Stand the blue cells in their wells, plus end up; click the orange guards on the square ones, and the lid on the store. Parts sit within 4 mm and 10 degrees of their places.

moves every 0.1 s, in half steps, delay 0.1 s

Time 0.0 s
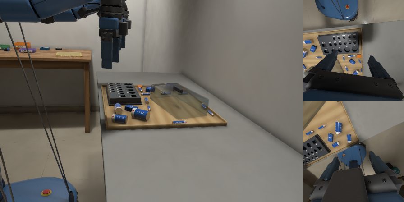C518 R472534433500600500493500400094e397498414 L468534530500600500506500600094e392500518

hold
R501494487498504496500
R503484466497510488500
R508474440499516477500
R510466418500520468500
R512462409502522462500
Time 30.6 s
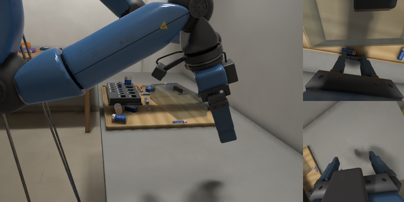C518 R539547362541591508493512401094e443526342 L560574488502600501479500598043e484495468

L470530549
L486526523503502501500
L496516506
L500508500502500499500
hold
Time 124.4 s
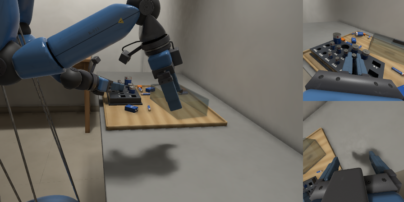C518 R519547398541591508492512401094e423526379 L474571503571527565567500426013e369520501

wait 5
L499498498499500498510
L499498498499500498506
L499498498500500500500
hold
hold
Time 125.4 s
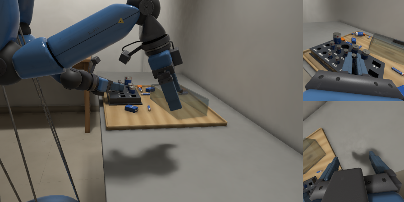C518 R519547398541591508492512401094e423526379 L473571503571527565567500426019e369520501

hold
hold
L500492500
L500484500
L498476501
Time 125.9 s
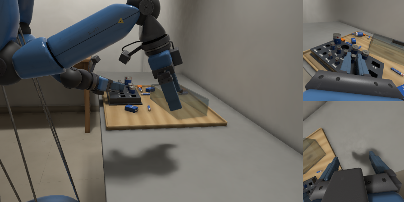C518 R519547398541591508492512401094e423526379 L473570503571527565567500426019e369519501

L498474501
L500478500
L500484500
hold
hold
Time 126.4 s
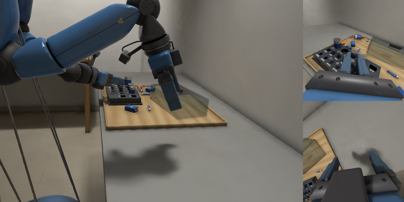C518 R519547398541591508492512401094e423526379 L473564503571527565567500426019e367518502

L503498501500498500533
L513494512495492504500
L527490523488486507500
L539486538480478508500
L549482551473470509500
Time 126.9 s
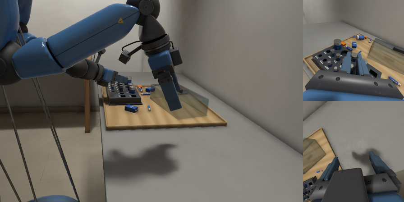C518 R519547398541591508492512401094e423526379 L477563507565534568573498432024e368520498

L557484561469464509500
L563490563465460510500
L566500561460460512500
L569510556455464512500
L571516551455468512500
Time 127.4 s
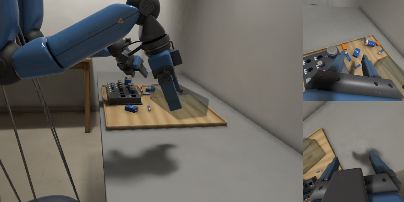C518 R519547398541591508492512401094e423526379 L494561523536563569592488464052e390526484

L568518545454470515500
L566520544450474516500
L563520543450476514500
L560518545451476514500
L558516545453478511500
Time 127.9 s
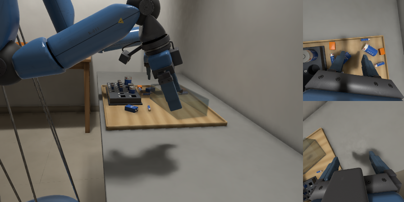C518 R519547398541591508492512401094e423526379 L513567537510591539599491495052e427521491

L551512546456478508500
L543510547461478505500
L534510545468482502500
L523512536477484501500
L514518523487490501500
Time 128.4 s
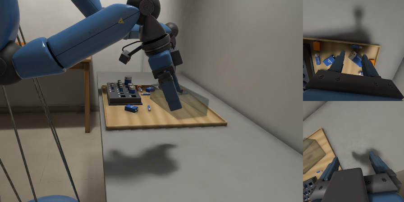C518 R519547398541591508492512401094e423526379 L525570549500600504599499516052e452504510

L504522509496496500500
L499516503
hold
hold
hold
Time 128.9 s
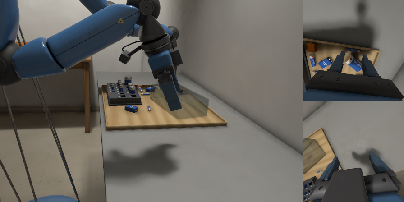C518 R519547398541591508492512401094e423526379 L526574552500600500598500519052e457498515

hold
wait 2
L499510498
L499520498
L500524500497500499500
L500524500
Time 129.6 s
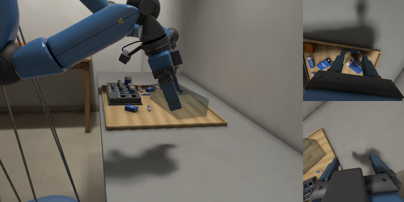C518 R519547398541591508492512401094e423526379 L526576551500600500598500519052e457497515

L500524500
L500518500
L500510500
L500508500
hold
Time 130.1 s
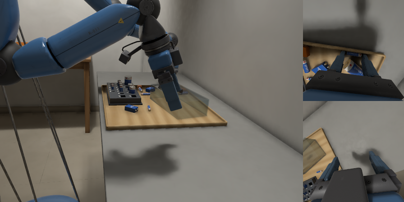C518 R519547398541591508492512401094e423526379 L526582551500600499598500519052e460494517

hold
hold
L500498500500498500460
L500498500500498500460
L500500500500500500460
L499500498500500500460
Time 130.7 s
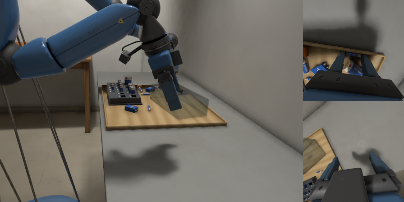C518 R519547398541591508492512401094e423526379 L526582551500600499598500520051e460493517

L499500498500500500490
L500500500500500500490
L500494500501500502490
L498482501
L497470499500498500500
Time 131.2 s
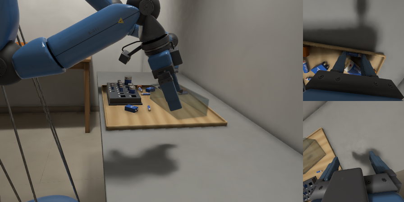C518 R519547398541591508492512401094e423526379 L526582551500600500598500520043e460493517

L494466496500496500500
L492466490499492503500
L489470483497488503500
L487474473497480503500
L485476463496472502500
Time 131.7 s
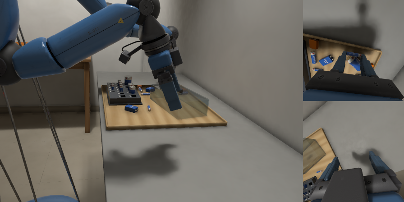C518 R519547398541591508492512401094e423526379 L524573549499600499597501526043e455500514

L483482453498468501500
L484494446500466500500
L486506451501468497500
L491512463501478497500
L494516474502484499500
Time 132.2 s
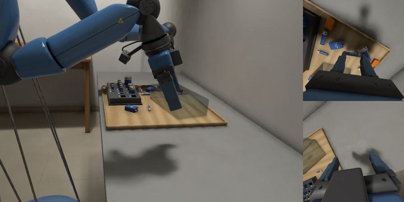C518 R519547398541591508492512401094e423526379 L520570537500600498585501553043e448509506

L495516483502488499500
L494516485500490500500
L497516486500492500500
L497520488503492501500
L495524489503492501500
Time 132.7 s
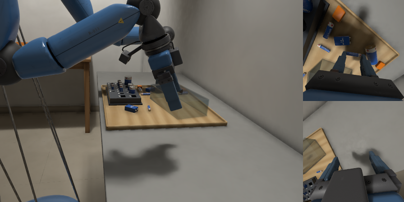C518 R519547398541591508492512401094e423526379 L519575532500600499578500563043e445511502

L496526491
L498528496500496500500
L499524498
hold
hold
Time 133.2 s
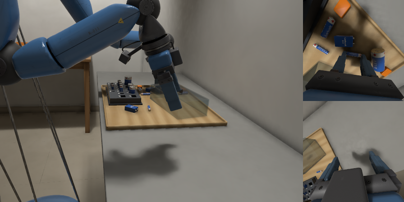C518 R519547398541591508492512401094e423526379 L518582530500600500575500566043e445512501

hold
L498500501500500500510
L498500501500500500509
hold
hold
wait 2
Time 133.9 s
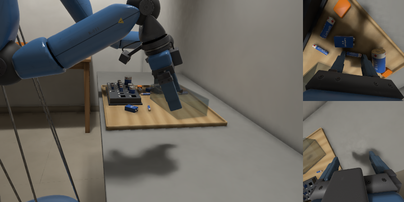C518 R519547398541591508492512401094e423526379 L518582530500600500575500566049e444512501

L500496500500502500500
L500482500500506500500
L500468500500512500500
L500466500498532501500
L500470500497552503500
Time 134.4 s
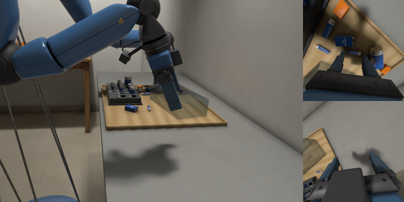C518 R519547398541591508492512401094e423526379 L518579530500600500578500563052e444512501

L502476504497562503500
L500482506494566502500
L500486506493568503500
L501488508494570502500
L501490508492570501500
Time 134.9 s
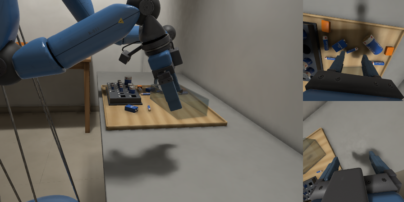C518 R519547398541591508492512401094e423526379 L518573531497600497599504510052e446510503

L501492508492570501500
L502494510492570501500
L502494510492568501500
L504496509491562499500
L505500507491552499500
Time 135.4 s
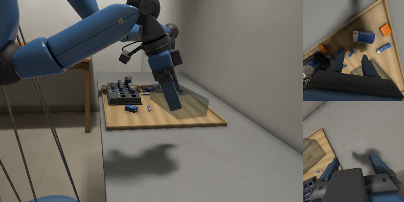C518 R519547398541591508492512401094e423526379 L519571533492599493587504451052e450507506

L502512504494532500500
L501522502497516499500
L500516500
L500504500
hold
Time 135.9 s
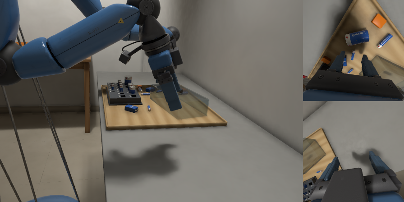C518 R519547398541591508492512401094e423526379 L520574534490599491566500425052e453504508

hold
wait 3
L499508498501500502466
L499518498
L500524500
L500524500
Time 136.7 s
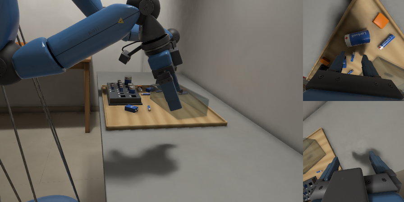C518 R519547398541591508492512401094e423526379 L519577534489599491566500425047e454503508

L500522500
L500518500
L500512500
L500506500
hold
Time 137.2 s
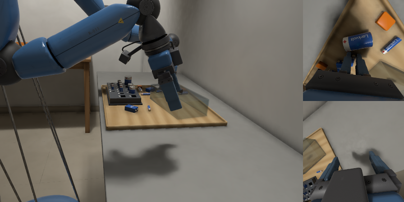C518 R519547398541591508492512401094e423526379 L520581534489599491566500425018e455502509

hold
L500500500500500500482
hold
hold
hold
L500496500
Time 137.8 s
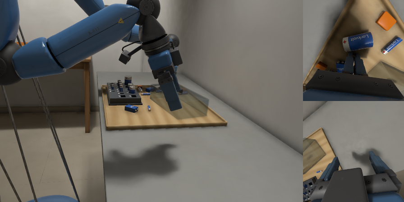C518 R519547398541591508492512401094e423526379 L520582534489599491566500425009e455502509

L499484498499500498500
L496474495
L489474485501504493500
L482478473505508487500
L470480465509510481500
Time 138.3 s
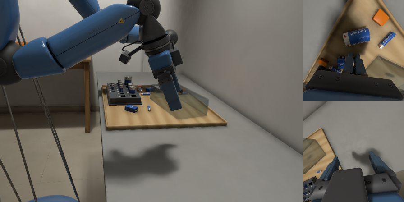C518 R519547398541591508492512401094e423526379 L518577532494599492565498424009e451506506

L465480462512510478500
L460480465518508475500
L457476468525504472500
L455472475530500468500
L451466481535498464500
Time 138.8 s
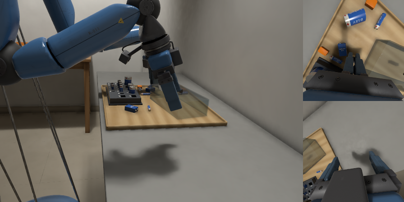C518 R519547398541591508492512401094e423526379 L508571523517598510559498419009e426521493

L446460485538496461500
L442456489542494459500
L437454489542494459500
L433454484540496460500
L427462474536500461500
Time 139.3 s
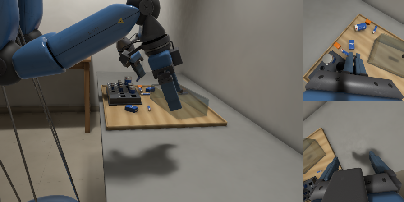C518 R519547398541591508492512401094e423526379 L492559519548576544563505423009e390526482

L425474464535506464500
L430490455530512468500
L436506449525516470500
L445520451520518470500
L455526458516516470500
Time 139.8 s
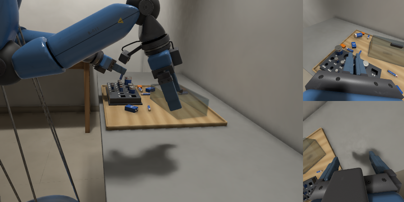C518 R519547398541591508492512401094e423526379 L473556507571543556559508419009e357516493

L464524470512510467500
L472520479511506463500
L483524490506502472500
L492528497502500484500
L497518499
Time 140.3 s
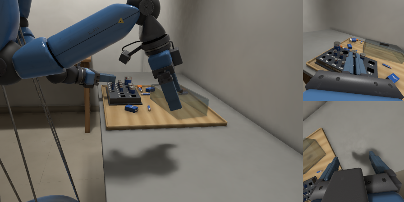C518 R519547398541591508492512401094e423526379 L466563501583515553554500416009e362513513

L500506500
hold
hold
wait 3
L498500501
L496504502
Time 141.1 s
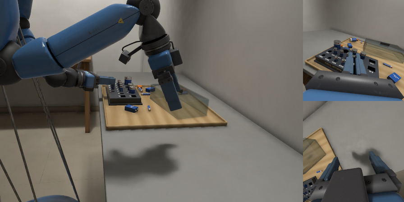C518 R519547398541591508492512401094e423526379 L465564501583514553554500416009e363514512

L498508501
L500510500
L500510500
L500510500
L500510500
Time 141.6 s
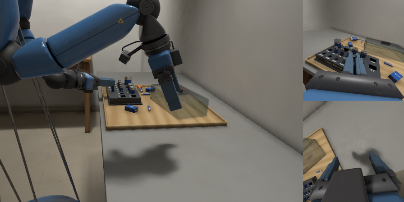C518 R519547398541591508492512401094e423526379 L465566501583514553554500416009e364514512

L498512501
L498512501
L500512500
L500510500
L500510500
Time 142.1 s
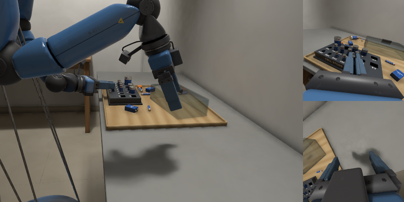C518 R519547398541591508492512401094e423526379 L465569501584514553554500416009e365515511

L498510501
hold
hold
hold
L499500498500500500525
hold
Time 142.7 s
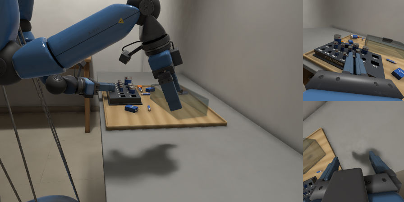C518 R519547398541591508492512401094e423526379 L465571501584514553554500416009e365516510

hold
hold
hold
hold
L500492500
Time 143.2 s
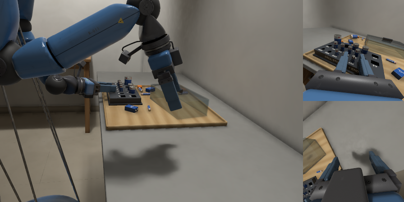C518 R519547398541591508492512401094e423526379 L465571501583514553554500416034e366516510

L500474500
L503460501497498503500
L512466502490496517500
L523478503481490527500
L535482512474484532500
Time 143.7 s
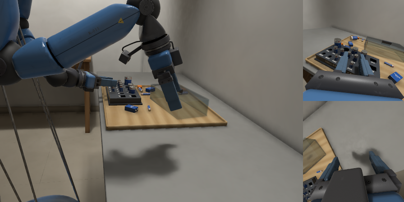C518 R519547398541591508492512401094e423526379 L466565502582521554555500417034e362514511

L545480520469480535500
L552478531465478532500
L556480537465478530500
L559490543462480533500
L559500543460486538500
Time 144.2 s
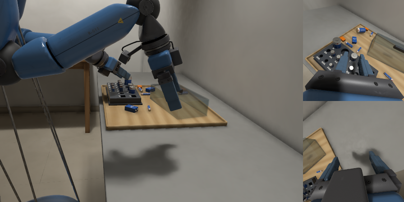C518 R519547398541591508492512401094e423526379 L479560508559559555571495429034e365519489

L556510537459494543500
L552518531458500545500
L544520527456506544500
L537518526456508544500
L531516528456508544500
